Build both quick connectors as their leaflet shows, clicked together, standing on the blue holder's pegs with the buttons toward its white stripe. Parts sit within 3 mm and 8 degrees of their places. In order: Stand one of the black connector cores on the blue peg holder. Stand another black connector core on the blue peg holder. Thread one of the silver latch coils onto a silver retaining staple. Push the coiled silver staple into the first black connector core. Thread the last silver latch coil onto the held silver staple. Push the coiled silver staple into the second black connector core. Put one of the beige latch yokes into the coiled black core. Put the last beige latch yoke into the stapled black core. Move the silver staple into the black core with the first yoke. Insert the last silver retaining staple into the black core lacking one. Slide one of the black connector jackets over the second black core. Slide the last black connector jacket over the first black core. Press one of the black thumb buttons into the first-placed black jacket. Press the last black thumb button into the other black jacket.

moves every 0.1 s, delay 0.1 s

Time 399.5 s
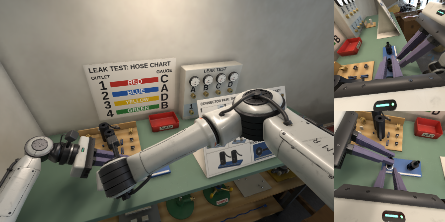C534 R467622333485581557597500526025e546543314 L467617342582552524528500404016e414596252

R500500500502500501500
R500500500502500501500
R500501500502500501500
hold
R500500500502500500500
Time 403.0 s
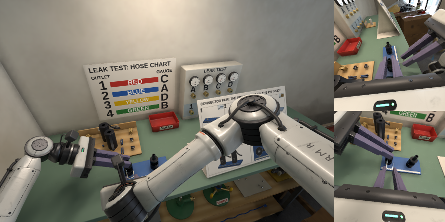C534 R470624329480572567596501528025e546546313 L467617342582552524528500404016e414596252

R503506502499498500500 L500500500500500500494
R502505504
R500502506500499500500 L500500500500500500496
R498500506
R498500507 L500500500500500500496
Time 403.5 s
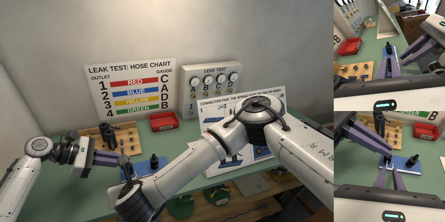C534 R471626331478572566595501531025e549546314 L467617342582552524528500404012e414596252

R498500507
R498500506
R498499506500499500500
R498499506
R499500505
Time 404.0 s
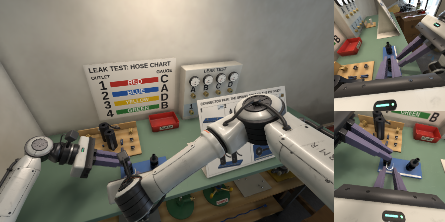C534 R470626335478572566595500532025e549545314 L467617342582552524528500404012e414596252

R499501503
R499500502
R499500501
R499500502
R500500502
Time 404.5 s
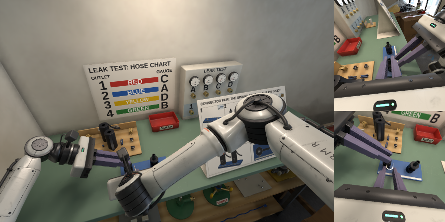C534 R470626336478572566595501532025e549545314 L467617342582552524528500404012e414596252

R500500501
hold
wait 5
R500500501
hold
R500500501
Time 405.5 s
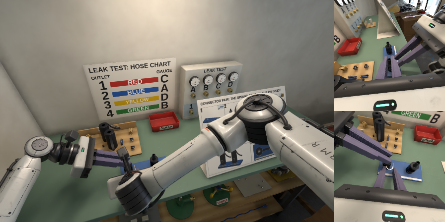C534 R470626337478572566595501532025e549545314 L467617342582552524528500404012e414596252

R499500501
R499500502
hold
R500500500500499500500
hold
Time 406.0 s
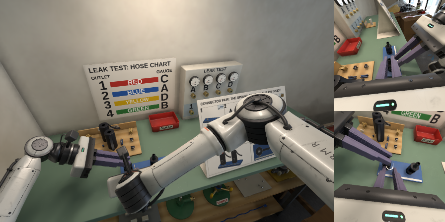C534 R469626338478572566595501532025e549545314 L467617342582552524528500404012e414596252

R500500501500499500500
R500500501499498500500
R501500501499497499500
R501500500499497499500
R500500500499497500500
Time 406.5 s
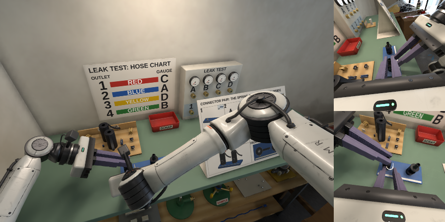C534 R470626338475573564593500536025e551544314 L467617342582552524528500404012e414596252

R500499501499497500500
R501499501499496499500
R501500501499496499500
R500500501499497500500
R500500500499497500500
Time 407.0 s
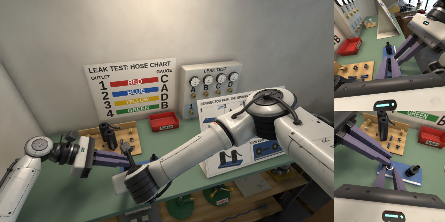C534 R470626338472574561591500542025e553543315 L467617342582552524528500404012e414596252

R500500500499496499500
R501500501499496499500
R501500501499497500500
R501500500499497500500
R500500500499497499500
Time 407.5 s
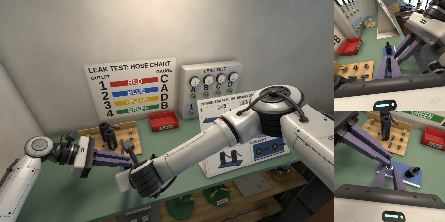C534 R470626339468576557588500548025e557541315 L467617342582552524528500404012e414596252

R500500501499497499500
hold
R501500500
hold
hold
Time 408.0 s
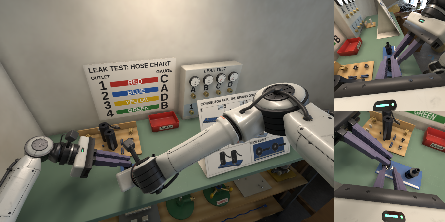C534 R470626339468577556586500550025e558540315 L467617342582552524528500404012e414596252

hold
hold
hold
R500500500500498500500
R500500500500497500500
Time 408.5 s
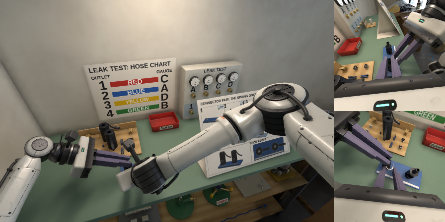C534 R470626339467577555586500551025e558540315 L467617342582552524528500404012e414596252

R500500501500497500500
R500500501499497500500
R500500501499497500500
R500500501500497500500
R501500501500497500500
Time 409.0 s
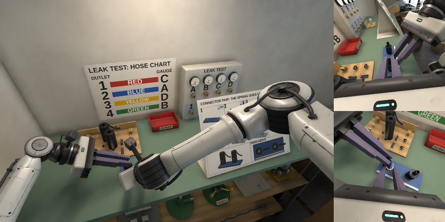C534 R470626339464577553583500556025e560539315 L467617342582552524528500404012e414596252

R501499501500497500500
R500500501500497500500
R500500500500497500500
R500500500500497500500
R500500501500497500500
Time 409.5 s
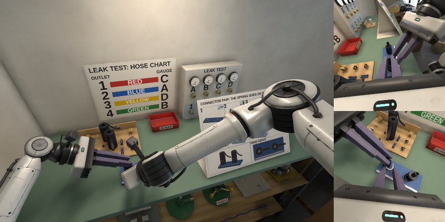C534 R470626339461577551580500561025e562539315 L467617342582552524528500404012e414596252

R501500501500497500500
hold
R500500500500499500500
hold
hold
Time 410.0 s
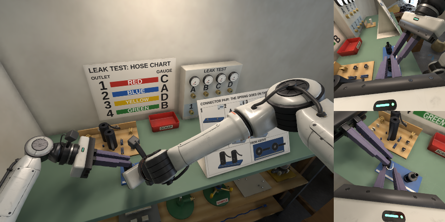C534 R470626340459577549577500564025e563538315 L467617342582552524528500404012e414596252

hold
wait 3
R500500500500498500500
R500500501500497500500
R500500501500497500500
R501500501500497500500
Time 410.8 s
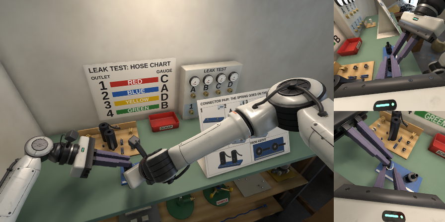C534 R470626340458577548576500565025e564538315 L467617342582552524528500404012e414596252

R501500501500497500500
R500500501500496500500
R500500501500496500500
R500500501500497500500
R500500501500497500500
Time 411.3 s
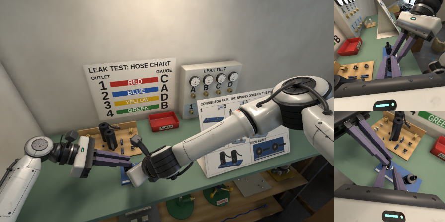C534 R471626340455577545571500571025e566537315 L467617342582552524528500404012e414596252

R500500501500497500500
R500500501500497500500
R500500500500497500500
R500500500
hold
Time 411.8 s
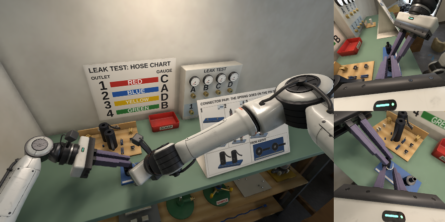C534 R471626341452577543567500574025e567536315 L467617342582552524528500404012e414596252

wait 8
R500500501
R499500501
hold
hold
hold
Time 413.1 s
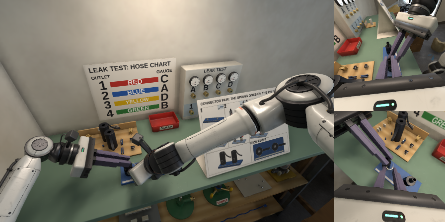C534 R471626341452577543567500574025e567536315 L467617342582552524528500404012e414596252

hold
hold
hold
hold
hold
hold
R500500501
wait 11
R499500501
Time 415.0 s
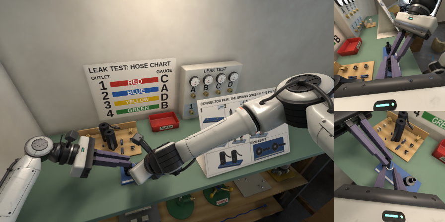C534 R471626341452577542567500575025e567536315 L467617342582552524528500404012e414596252

hold
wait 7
L500500500500500500514
L500500500500500500506
hold
R500500501
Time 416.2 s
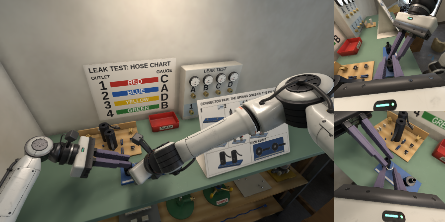C534 R470626341452577542567500575025e567536315 L467617342582552524528500404020e414596252

hold
hold
hold
hold
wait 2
R501500499
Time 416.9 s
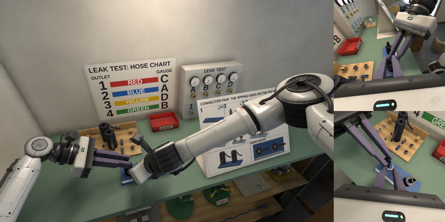C534 R471626341452577542567500575025e567536315 L467617342582552524528500404018e414596252

hold
hold
R500501499
R500501498
R501500498
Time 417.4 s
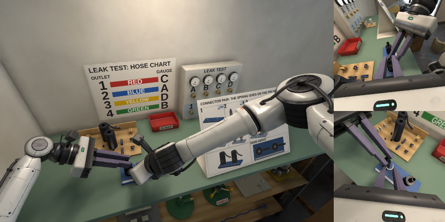C534 R471626341452577543567500574025e568536315 L467617342582552524528500404018e414596252

hold
hold
hold
hold
hold
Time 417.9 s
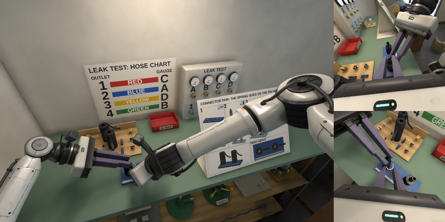C534 R471626340452577543567500574025e568536315 L467617342582552524528500404018e414596252

R500500499
hold
R500500500
hold
hold
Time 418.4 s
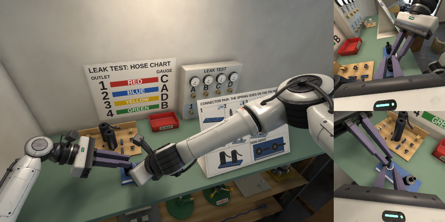C534 R471626340452577543567500574025e568536315 L467617342582552524528500404018e414596252

hold
hold
hold
hold
hold
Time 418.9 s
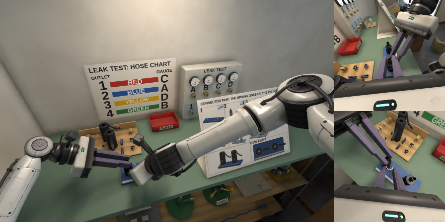C534 R471626340452577543567500574025e568536315 L467617342582552524528500404018e414596252

hold
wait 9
L500500500500500500493
hold
hold
L500500500500500500495
